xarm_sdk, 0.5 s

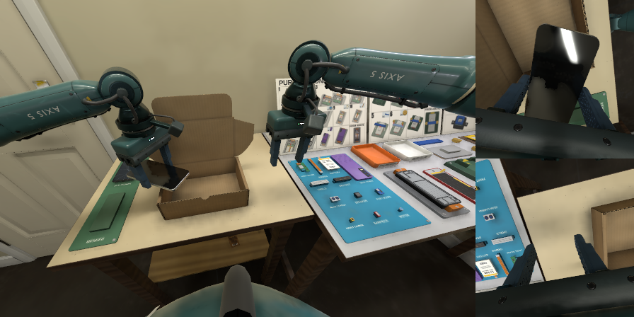R 429 -123 155, -1 -1 -100, -21 98 0, 58. L 421 209 116, 0 0 -100, -94 34 0, 72. Base. Head 0 38. Camera 116 0 400, 79 0 -62, 0 -100 0
right.set_servo_cartesian([429.3, -122.7, 154.8, -179.7, -0.5, -168.1])
right.set_gripper_position(446)
left.set_servo_cartesian([420.6, 209.4, 116.2, 179.8, 0.0, -109.8])
left.set_gripper_position(559)
base.move(0.0, 0.0, 0.0)
head.move(0.0, 37.9)

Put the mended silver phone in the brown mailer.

right.set_servo_cartesian([429.1, -122.9, 154.7, -179.8, -0.5, -168.1])
left.set_servo_cartesian([439.8, 125.0, 112.2, 180.1, -0.2, -80.3])
left.set_gripper_position(482)
